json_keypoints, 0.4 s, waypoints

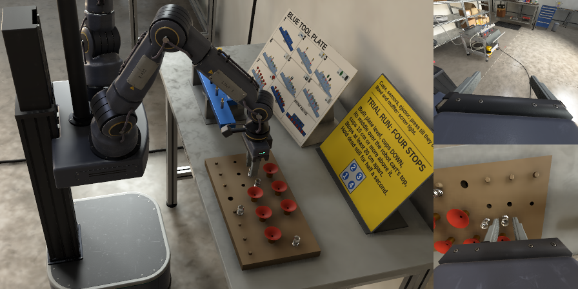R 433 -369 32, 0 0 -100, 1 100 0, 30. L -169 475 297, -86 -32 -41, -35 94 0, 110. Base. Camera -10 -1421 1102, 23 72 -66, 97 -25 6
{"right": {"points": [433.2, -368.5, 152.5, 432.8, -393.4, 32.5, 433.1, -343.7, 32.5]}, "left": {"points": [-66.4, 512.9, 345.8, -191.6, 535.8, 296.7, -146.4, 413.9, 296.7]}, "base": [0.0, 0.0, 0.000]}

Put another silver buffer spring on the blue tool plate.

{"right": {"points": [432.8, -369.1, 143.8, 432.7, -394.0, 23.8, 433.0, -344.3, 23.8]}, "left": {"points": [-66.3, 512.8, 345.8, -191.6, 535.7, 296.7, -146.4, 413.8, 296.8]}}
